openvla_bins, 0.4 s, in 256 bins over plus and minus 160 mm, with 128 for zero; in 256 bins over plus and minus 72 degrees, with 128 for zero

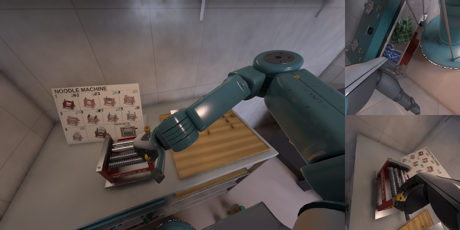R -85 147 408, 1 73 69, -86 -34 37, 18, tips 15 31 124, 24 62 125, 5 64 125. L -307 699 351, -14 95 29, 6 30 -95, 96, tips 15 12 123, 21 -106 124, 4 -106 125. Base. Head -17 43. Camera 1358, 0 -73 -69

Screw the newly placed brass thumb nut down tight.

126 129 127 128 171 169 4 129 129 127 128 127 128 128 127 128 128 128 128 128 128 128 255 128 128 128 128 128 128 128 128 128 128 128 128 128 128
